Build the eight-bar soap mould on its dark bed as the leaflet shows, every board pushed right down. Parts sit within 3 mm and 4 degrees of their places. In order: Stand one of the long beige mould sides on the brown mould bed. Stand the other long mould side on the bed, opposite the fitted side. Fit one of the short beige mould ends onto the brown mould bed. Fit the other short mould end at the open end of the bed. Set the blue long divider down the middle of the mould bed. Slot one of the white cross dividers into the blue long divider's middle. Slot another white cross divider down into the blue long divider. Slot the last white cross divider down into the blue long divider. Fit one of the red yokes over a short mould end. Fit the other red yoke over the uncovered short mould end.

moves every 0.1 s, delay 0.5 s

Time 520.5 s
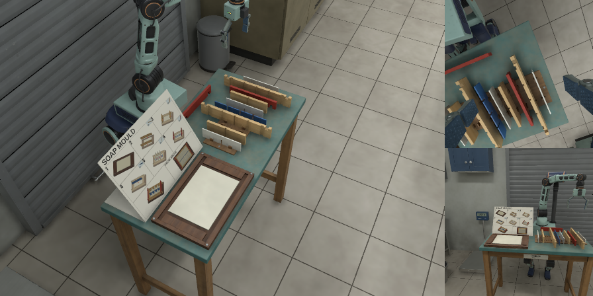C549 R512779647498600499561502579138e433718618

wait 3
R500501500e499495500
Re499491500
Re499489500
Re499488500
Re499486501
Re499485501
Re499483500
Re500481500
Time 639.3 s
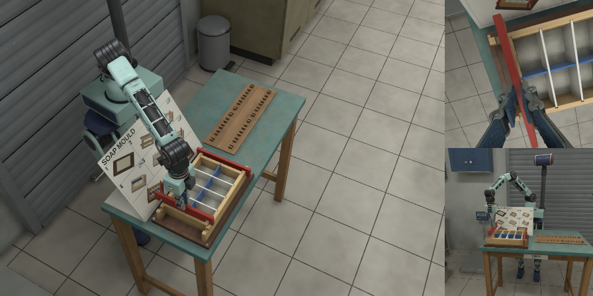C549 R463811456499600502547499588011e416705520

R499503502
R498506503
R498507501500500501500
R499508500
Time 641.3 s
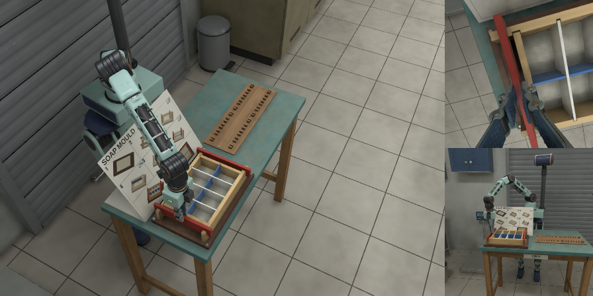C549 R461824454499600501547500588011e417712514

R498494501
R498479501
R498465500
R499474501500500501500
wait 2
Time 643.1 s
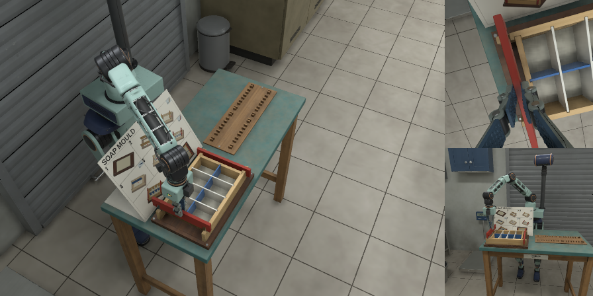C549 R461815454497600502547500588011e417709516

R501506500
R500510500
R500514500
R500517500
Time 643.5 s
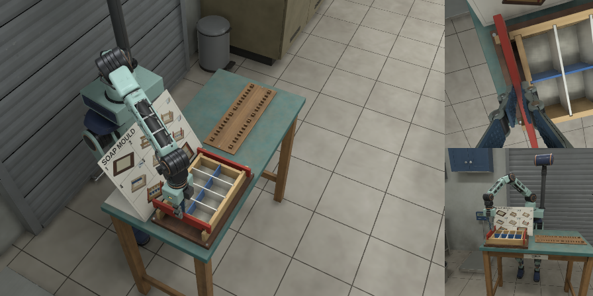C549 R461818454497600502547500588011e417710516

R500520500
hold
R499521501
hold
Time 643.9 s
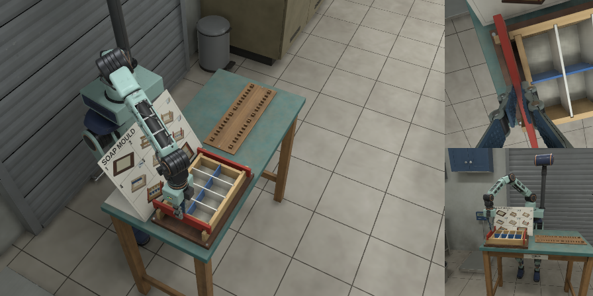C549 R461819454497600502547500588011e417711515

hold
R499509501
R499498501
R499487501
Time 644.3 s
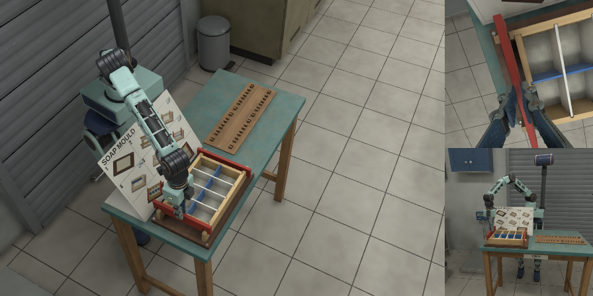C549 R461819454497600501547501588011e418711515

R500478500
R502484499
hold
hold
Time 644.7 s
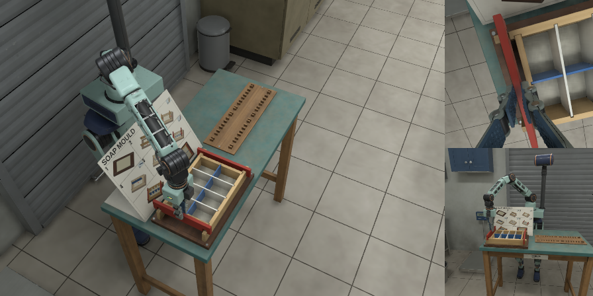C549 R461819454498600501547500588011e417711515

hold
R500499500
hold
R500500500
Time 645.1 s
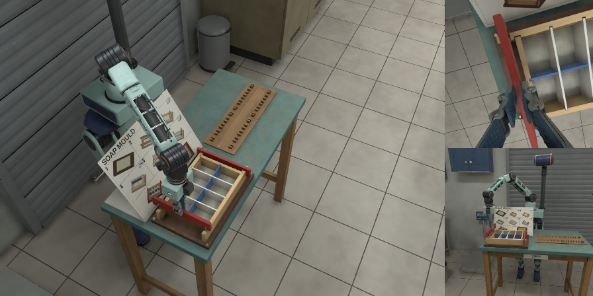C549 R461813454497600502547500588011e417708517

R501503500
R501507500499499500500
R501509499
R500509500
R500508500
R500507500
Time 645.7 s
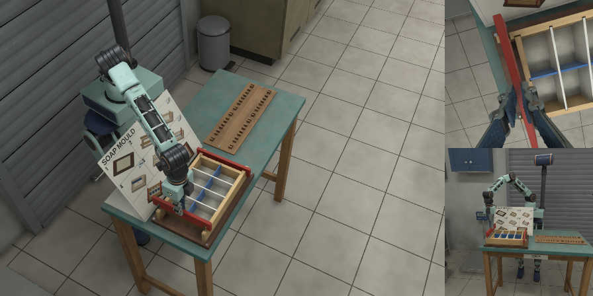C549 R462813454497600502547500588011e417708517

R500506500
R500506500
R500506501
R500507501
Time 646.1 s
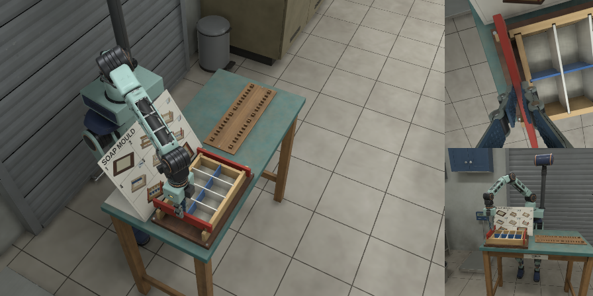C549 R462817454497600501546501589011e418709516

R499507500
R499508499
R500508500
R500508500e498505496
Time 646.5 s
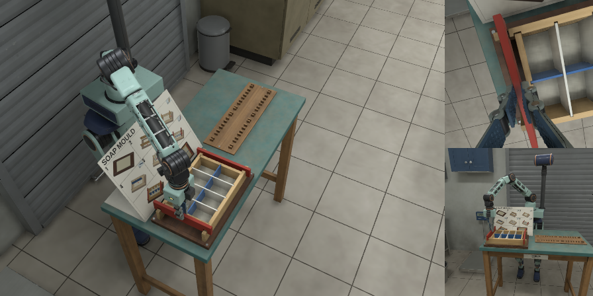C549 R462820454497600501546501589011e418711516

hold
hold
hold
R499501500501500500513
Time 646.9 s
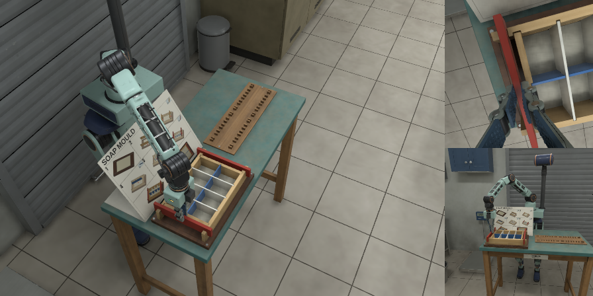C549 R462823454497600501547500588011e418712515

hold
R500500500500500500500
hold
hold
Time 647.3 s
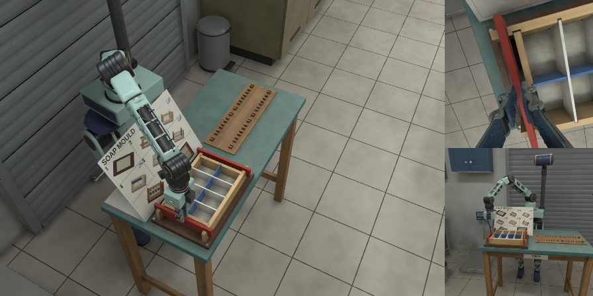C549 R462824454497600501547501588011e418713514

hold
R500491500
R501481500
R501470502
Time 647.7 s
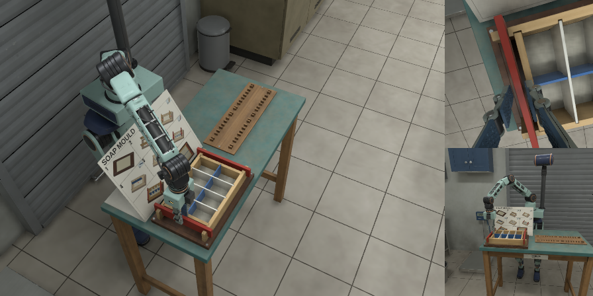C549 R462824454497600501547500588024e417713514

R501462505500500500540
R504456511500500500540
R506456516500500500540
R507462519500500501540
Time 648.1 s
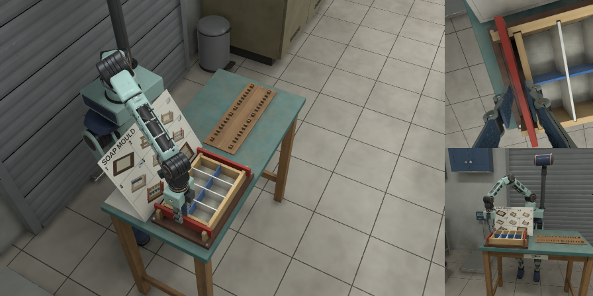C549 R462822454497600501547500588024e417712514

R507471518501500501540
R505481512501500500540
R502489506501500500540
R500495503501500500540
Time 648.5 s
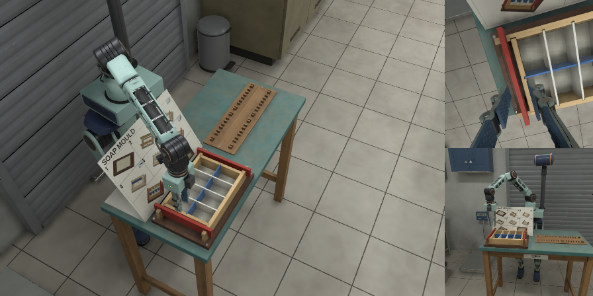C549 R463804457498600501547500588038e416704520

R501499501500500500537
R500500500
hold
hold
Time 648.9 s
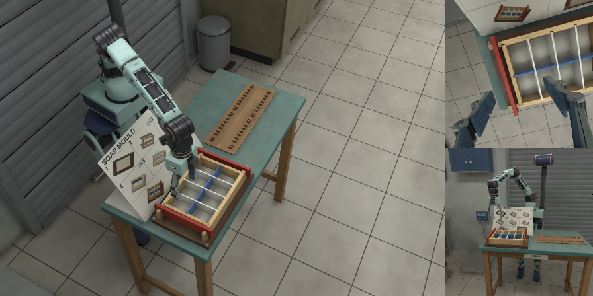C549 R466793464497600501547501588093e416697527

hold
hold
hold
hold
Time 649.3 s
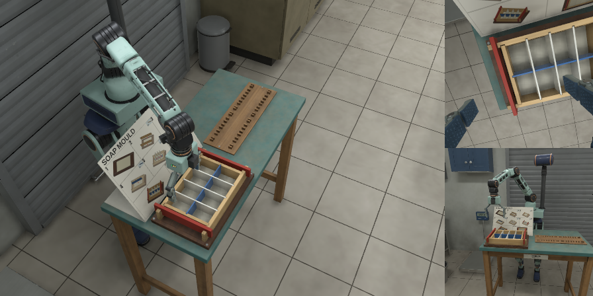C549 R466792465497600501547501588137e416696528

hold
hold
hold
hold
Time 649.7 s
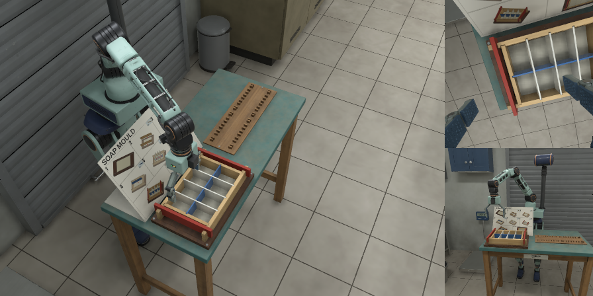C549 R466792465497600501547500588137e416696528

hold
hold
hold
hold
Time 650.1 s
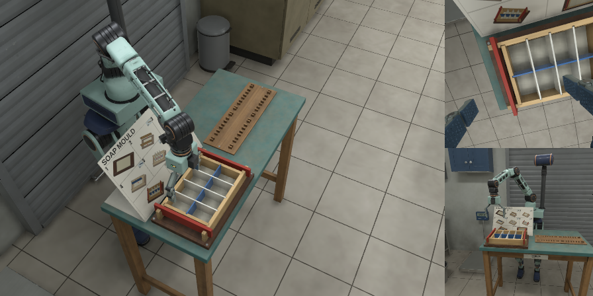C549 R466792464497600501547500588137e416696528

done
